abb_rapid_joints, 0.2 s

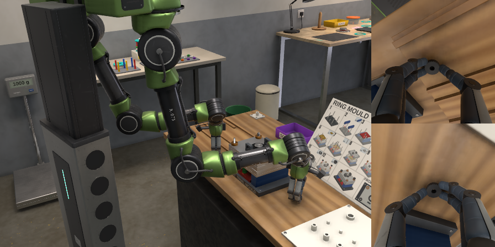R joints 40 3 99 32 -78 125, 455 -461 839, 0 0 -100, -97 -25 0, 21, tips 0 -19 144, 12 19 146, -12 18 147. L joints -40 13 87 -40 -94 -101, 489 -26 842, -1 0 -100, 71 70 0, 21, tips 0 19 145, 12 -19 146, -12 -19 146. Torso joints 661. Base. Camera -516 -1028 1611, 59 70 -41, 75 -66 -5
T_ROB_R: MoveAbsJ [40.1,2.7,99.2,32.4,-77.9,125.4], vmax, fine, tool0;
T_ROB_R: g_MoveTo 20.8;
T_ROB_R: Set_thumb [0.0,-19.5,144.4];
T_ROB_R: Set_index [11.5,19.1,146.2];
T_ROB_R: Set_middle [-11.5,17.7,146.6];
T_ROB_L: MoveAbsJ [-39.6,12.8,86.9,-39.8,-93.8,-100.9], vmax, fine, tool0;
T_ROB_L: g_MoveTo 21.2;
T_ROB_L: Set_thumb [0.0,19.4,144.6];
T_ROB_L: Set_index [11.5,-18.9,146.2];
T_ROB_L: Set_middle [-11.5,-18.9,146.0];
Set_torso [660.9];
Set_base [0.0,0.0,0.0];

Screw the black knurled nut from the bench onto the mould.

T_ROB_R: g_MoveTo 5.0;
T_ROB_R: Set_thumb [0.0,-1.9,137.0];
T_ROB_R: Set_index [11.5,5.1,141.2];
T_ROB_R: Set_middle [-11.5,2.7,140.6];
T_ROB_L: g_MoveTo 6.2;
T_ROB_L: Set_thumb [0.0,6.8,140.1];
T_ROB_L: Set_index [11.5,-9.2,143.4];
T_ROB_L: Set_middle [-11.5,-10.0,143.2];
Set_base [0.1,0.1,0.0];
